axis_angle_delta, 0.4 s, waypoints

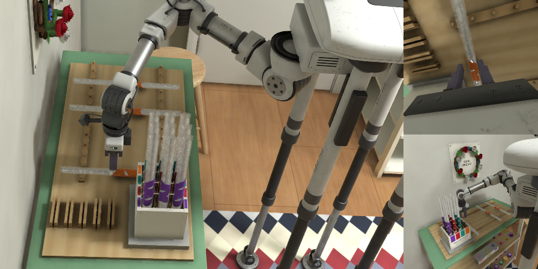R 695 90 79, 0 0 -100, 0 -100 0, 34. Base. Camera 688 1304 1366, -13 -71 -69, -99 6 13

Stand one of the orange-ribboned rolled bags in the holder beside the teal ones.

position: -0.1 0.0 -5.2
base: 0.0 0.0 0.0
